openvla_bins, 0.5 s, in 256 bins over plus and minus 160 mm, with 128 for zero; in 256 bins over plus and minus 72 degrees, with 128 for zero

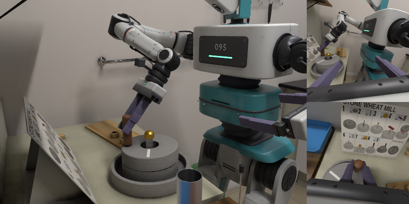R -90 82 847, -54 84 -4, -43 -23 87, 27. L 286 19 690, -35 -7 93, 86 -42 30, 128. Base. Camera 476, -3 -96 -27

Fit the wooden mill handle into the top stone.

128 112 124 127 128 129 0 128 128 128 128 128 128 255 128 128 128
